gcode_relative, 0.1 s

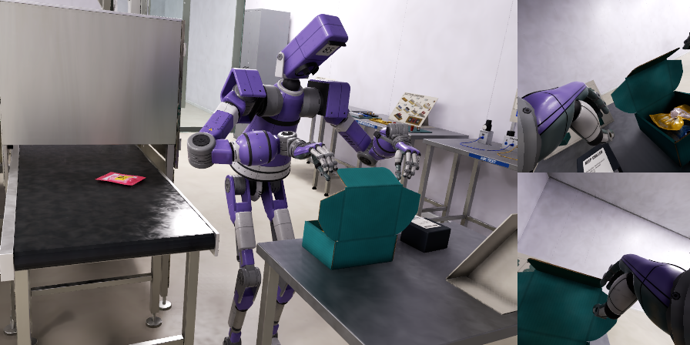R 534 -90 267, 75 21 -63, 66 -19 73, 40, tips 15 20 124, 21 74 125, 3 74 125, -12 75 121. L 497 244 234, 38 -32 -87, -89 14 -44, 32, tips 15 -23 124, 24 -71 125, 6 -70 125, -10 -40 66. Base. Camera 1661 -908 612, -86 44 -26, 43 90 9

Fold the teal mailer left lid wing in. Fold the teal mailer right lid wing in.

T1 G91 G1 X1.8 Y-14.7 Z0.8 A3.0 B2.5 C1.0 S39.2
T2 G91 G1 X3.8 Y-0.6 Z0.1 A-1.0 B0.6 C0.2 S32.2
